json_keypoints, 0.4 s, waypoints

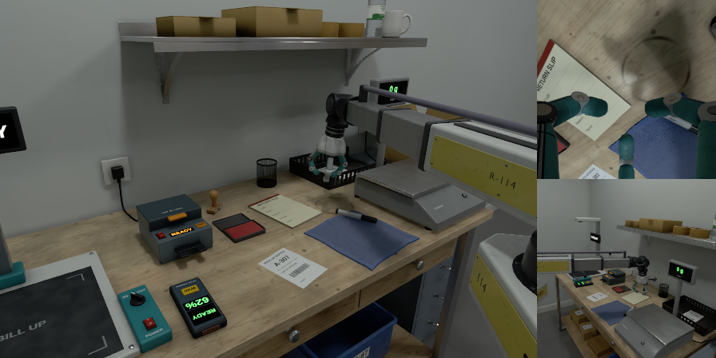R 404 -678 114, 13 -3 -99, -89 43 -13, 45, tips 0 -31 133, 26 15 132, -26 15 133. Camera 396 460 553, 16 -92 -37, -98 -18 0
{"arm": {"points": [388.7, -674.5, 233.1, 433.6, -692.0, 118.5, 375.3, -663.9, 109.9], "thumb": [0.0, -31.0, 133.0], "index": [26.3, 15.3, 132.5], "middle": [-26.4, 15.3, 132.8]}}

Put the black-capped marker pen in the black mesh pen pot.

{"arm": {"points": [346.9, -630.7, 230.5, 377.6, -643.4, 110.6, 316.5, -618.9, 110.4], "thumb": [0.0, -30.8, 132.6], "index": [26.4, 15.5, 132.4], "middle": [-26.5, 15.5, 132.7]}}
